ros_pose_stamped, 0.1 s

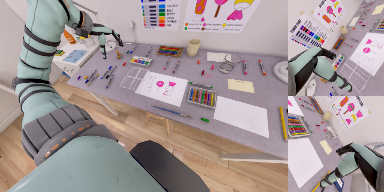R 536 -230 185, 15 -5 -99, 87 48 11, 81, tips 13 -10 103, 18 89 104, 3 90 105. L 370 422 298, 0 0 -100, -100 0 0, 81, tips 13 10 103, 18 -89 104, 3 -89 105. Base. Head 39 47. Camera 172 51 520, 34 43 -84, 62 -77 -15
right_pose: {position: {x: 0.5357, y: -0.2295, z: 0.1855}, orientation: {x: 0.510, y: 0.857, z: 0.019, w: 0.078}}
right_gripper: {position: 0.0806}
right_thumb: {thumb_x: 0.0127, thumb_y: -0.0104, thumb_z: 0.1033}
right_index: {index_x: 0.0178, index_y: 0.0890, index_z: 0.1043}
right_middle: {middle_x: 0.0034, middle_y: 0.0897, middle_z: 0.1053}
left_pose: {position: {x: 0.3697, y: 0.4220, z: 0.2978}, orientation: {x: -0.707, y: 0.707, z: -0.001, w: 0.000}}
left_gripper: {position: 0.0806}
left_thumb: {thumb_x: 0.0127, thumb_y: 0.0103, thumb_z: 0.1033}
left_index: {index_x: 0.0178, index_y: -0.0890, index_z: 0.1043}
left_middle: {middle_x: 0.0035, middle_y: -0.0895, middle_z: 0.1053}
base: {forward: 0.0000, left: 0.0000, turn_left: 0.000}
head: {pan: 0.687, tilt: 0.825}

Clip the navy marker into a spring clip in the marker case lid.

right_pose: {position: {x: 0.5235, y: -0.2301, z: 0.1749}, orientation: {x: 0.563, y: 0.826, z: 0.005, w: 0.015}}
right_thumb: {thumb_x: 0.0126, thumb_y: -0.0103, thumb_z: 0.1033}
left_pose: {position: {x: 0.3698, y: 0.4221, z: 0.2976}, orientation: {x: -0.707, y: 0.707, z: -0.001, w: 0.000}}
